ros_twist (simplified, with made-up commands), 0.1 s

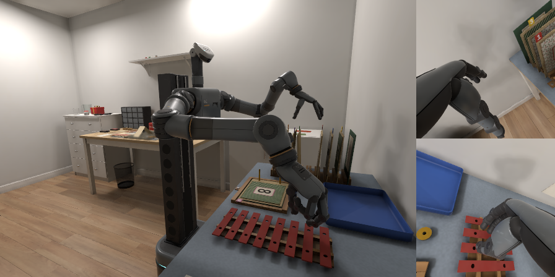R 635 -525 62, -9 15 -98, 92 -37 -14, 26, tips 16 26 123, 25 68 125, 6 69 124, -13 40 67. L 598 154 233, 0 0 -100, -100 0 0, 96, tips 17 13 122, 29 -106 123, 6 -107 125, -18 -107 121. Base. Camera 655 -1051 348, -46 87 -19, 89 46 -3

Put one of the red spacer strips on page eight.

right_twist: {linear: {x: 0.080, y: -0.042, z: -0.011}, angular: {x: -0.17, y: -0.15, z: 0.64}}
right_gripper: {position: 0.026}
right_thumb: {thumb_x: 0.000, thumb_y: 0.000, thumb_z: 0.000}
right_index: {index_x: 0.000, index_y: 0.000, index_z: 0.000}
right_middle: {middle_x: 0.000, middle_y: 0.000, middle_z: 0.000}
right_ring: {ring_x: 0.000, ring_y: 0.000, ring_z: 0.000}
left_twist: {linear: {x: 0.000, y: 0.000, z: 0.000}, angular: {x: 0.00, y: 0.00, z: 0.00}}
left_gripper: {position: 0.096}
left_thumb: {thumb_x: 0.000, thumb_y: 0.000, thumb_z: 0.000}
left_index: {index_x: 0.000, index_y: 0.000, index_z: 0.000}
left_middle: {middle_x: 0.000, middle_y: 0.000, middle_z: 0.000}
left_ring: {ring_x: 0.000, ring_y: 0.000, ring_z: 0.000}
cmd_vel: {linear: {x: 0.000, y: 0.000}, angular: {z: 0.00}}
